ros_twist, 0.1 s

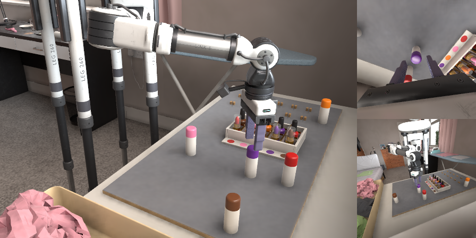R 773 0 121, 0 1 -100, -85 53 0, 52. Base. Camera 1224 -638 540, -69 59 -43, 65 76 0

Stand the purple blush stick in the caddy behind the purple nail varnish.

twist: {linear: {x: 0.000, y: -0.001, z: -0.026}, angular: {x: 0.00, y: 0.00, z: 0.00}}
gripper: {position: 0.052}
cmd_vel: {linear: {x: 0.000, y: 0.000}, angular: {z: 0.00}}
